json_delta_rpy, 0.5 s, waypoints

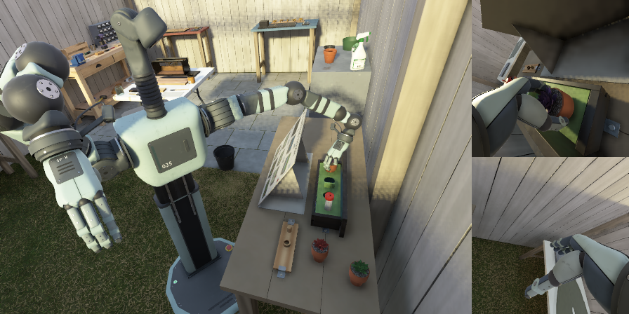R 498 -210 1396, 0 0 -100, 100 0 0, 81, tips 13 -10 103, 18 89 104, 3 90 105, -11 90 102. L 289 607 937, -2 -1 -100, -16 99 0, 47, tips 13 -9 104, 20 -70 106, 5 -68 105, -8 -36 47. Base. Camera 857 -151 1693, -71 37 -60, 53 84 -12

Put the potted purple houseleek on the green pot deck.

{"right": {"position": {"x": 0.0, "y": -0.3, "z": 0.0}, "rotation": {"roll": 0.1, "pitch": 0.1, "yaw": 0.0}, "thumb": {"thumb_x": -0.1, "thumb_y": 0.0, "thumb_z": 0.0}}, "left": {"position": {"x": 0.7, "y": 0.2, "z": -7.0}, "rotation": {"roll": -0.2, "pitch": -0.5, "yaw": 0.0}, "grip": 0.41, "thumb": {"thumb_x": 0.4, "thumb_y": -9.0, "thumb_z": -0.5}, "index": {"index_x": -0.3, "index_y": 4.7, "index_z": -0.2}, "middle": {"middle_x": 0.0, "middle_y": 4.8, "middle_z": -0.5}, "ring": {"ring_x": 0.0, "ring_y": 0.0, "ring_z": -0.1}}, "base": {"forward": -0.1, "left": -0.1, "turn_left": 0.0}}
